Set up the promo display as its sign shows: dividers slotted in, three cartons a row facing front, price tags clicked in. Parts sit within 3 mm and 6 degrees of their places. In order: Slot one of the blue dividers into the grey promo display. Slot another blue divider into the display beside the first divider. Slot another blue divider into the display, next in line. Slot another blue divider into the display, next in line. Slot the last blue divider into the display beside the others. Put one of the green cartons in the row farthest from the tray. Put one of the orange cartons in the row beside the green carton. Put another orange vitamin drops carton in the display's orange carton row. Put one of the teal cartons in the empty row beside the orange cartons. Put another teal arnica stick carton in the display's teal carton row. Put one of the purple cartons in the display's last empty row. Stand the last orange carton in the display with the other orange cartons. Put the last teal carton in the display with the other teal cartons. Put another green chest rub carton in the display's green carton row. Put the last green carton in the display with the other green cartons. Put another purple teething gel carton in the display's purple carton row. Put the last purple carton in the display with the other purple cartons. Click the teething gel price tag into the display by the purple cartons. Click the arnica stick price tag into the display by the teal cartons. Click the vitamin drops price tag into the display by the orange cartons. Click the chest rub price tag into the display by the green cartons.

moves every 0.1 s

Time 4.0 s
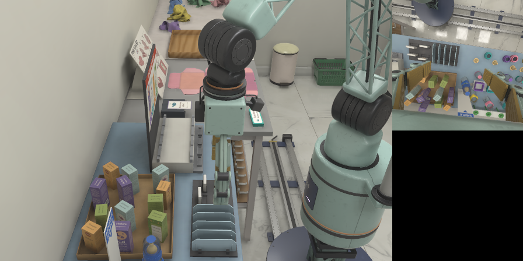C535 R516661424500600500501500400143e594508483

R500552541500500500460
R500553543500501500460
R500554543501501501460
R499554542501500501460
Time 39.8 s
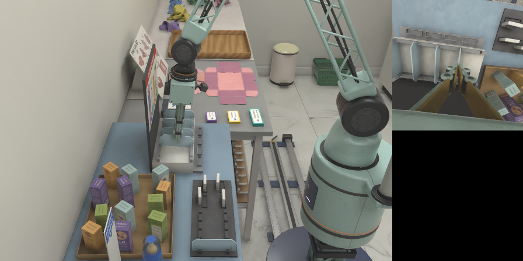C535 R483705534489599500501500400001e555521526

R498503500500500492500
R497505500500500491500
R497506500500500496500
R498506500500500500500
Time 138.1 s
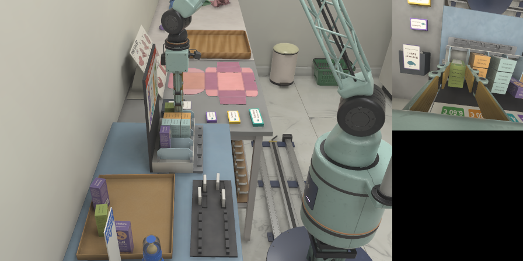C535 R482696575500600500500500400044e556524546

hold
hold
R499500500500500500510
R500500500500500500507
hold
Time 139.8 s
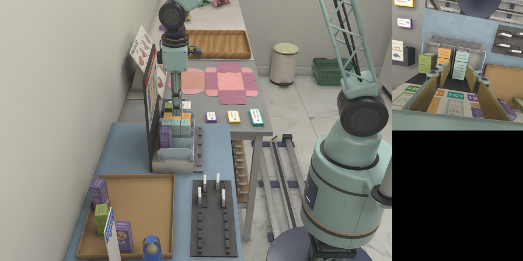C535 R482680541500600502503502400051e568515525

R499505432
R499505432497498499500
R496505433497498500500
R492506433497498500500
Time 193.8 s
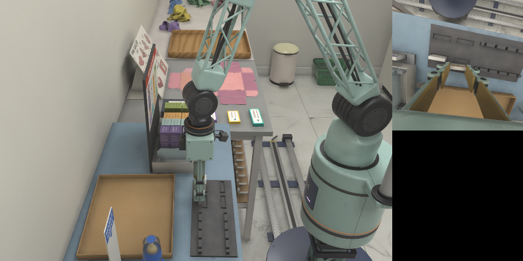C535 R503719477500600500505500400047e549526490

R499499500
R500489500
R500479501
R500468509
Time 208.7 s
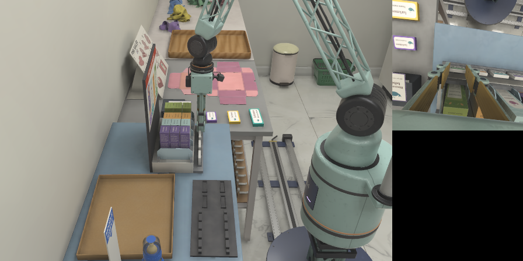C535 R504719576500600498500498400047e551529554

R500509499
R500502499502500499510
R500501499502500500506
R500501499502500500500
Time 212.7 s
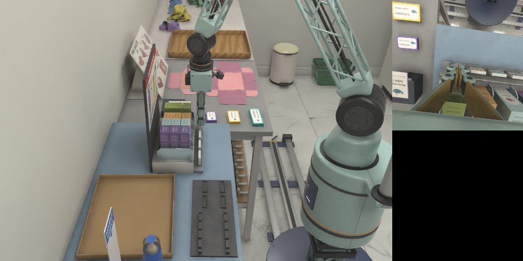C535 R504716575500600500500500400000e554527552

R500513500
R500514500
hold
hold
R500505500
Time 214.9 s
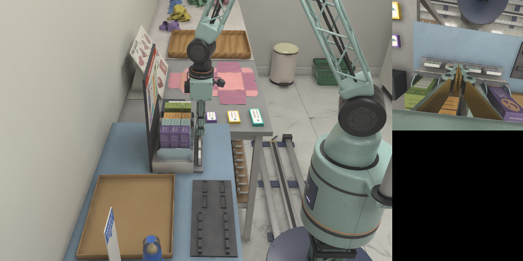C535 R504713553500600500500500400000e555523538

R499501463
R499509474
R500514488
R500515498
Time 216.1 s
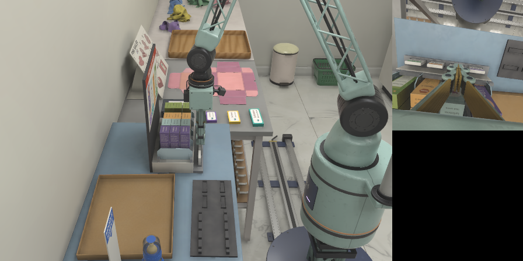C535 R504714540500600500500500400000e553523531

R499494465
R499502463
R499509474
R500513488
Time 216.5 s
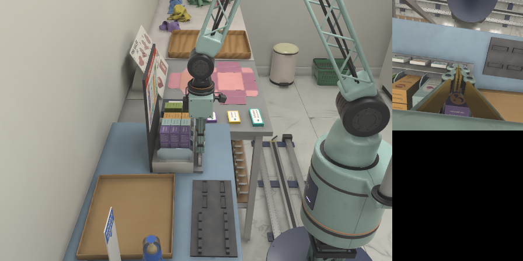C535 R504714527500600501500501400000e553522521

R500514497
R500513499
hold
R500514500
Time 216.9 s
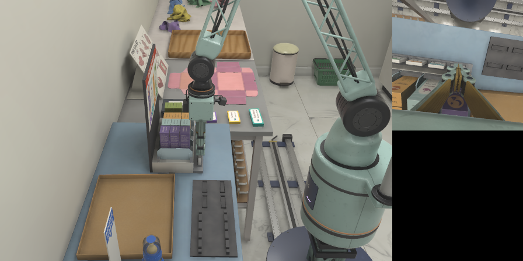C535 R504716526499600500500500400000e551523522

hold
hold
R500505499
R500494499
R501473502
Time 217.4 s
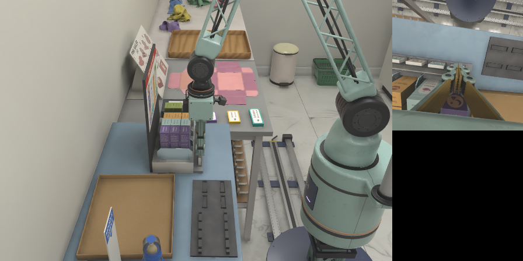C535 R504715526500600500500500400000e552523522

R502452507500500500540
R506445519500500500540
R508450530500500500540
R511457539500500499540
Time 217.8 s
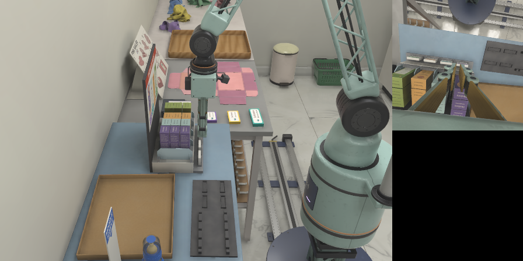C535 R506695533499600500501500400018e573513523

R511461540500500499540
R509469536501500499540
R509475529501500499540
R505484519501500499540
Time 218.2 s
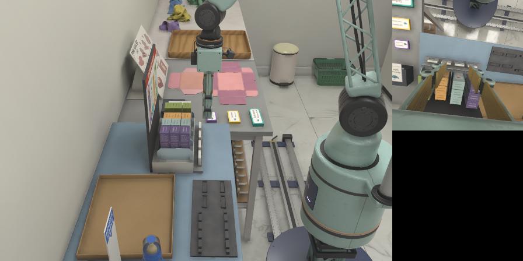C535 R510681547499600499501499400075e586508528

R503490513502501498540
R501496506502500499540
R501499502501500499540
R501500500501500499540
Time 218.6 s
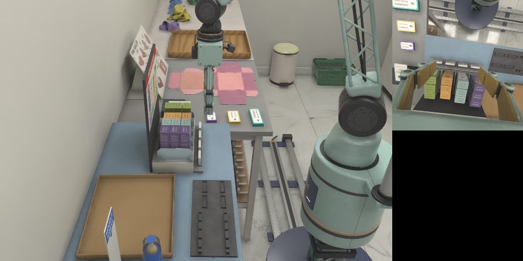C535 R511678551500600499500499400133e588507528

R500500500501500500540
R500500500500500500529
R500500500500500500500
hold
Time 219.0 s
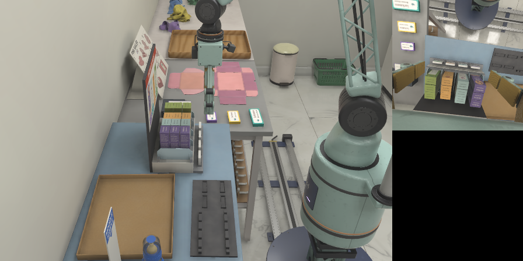C535 R511678551500600500500500400176e588507528

hold
hold
hold
hold
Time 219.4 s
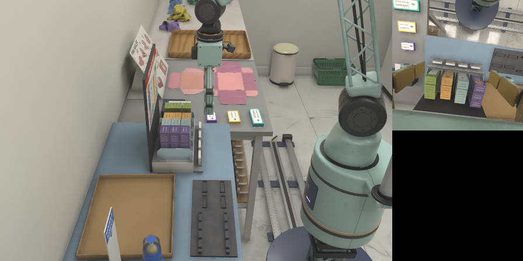C535 R511678551500600500500500400176e588508528

hold
hold
hold
hold
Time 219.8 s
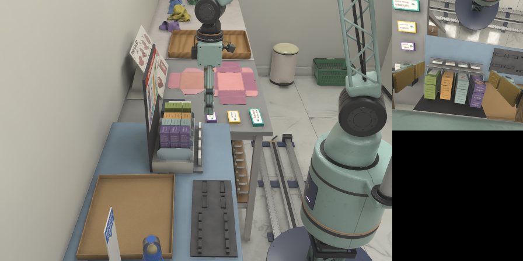C535 R511678551500600500500500400176e588507528

done
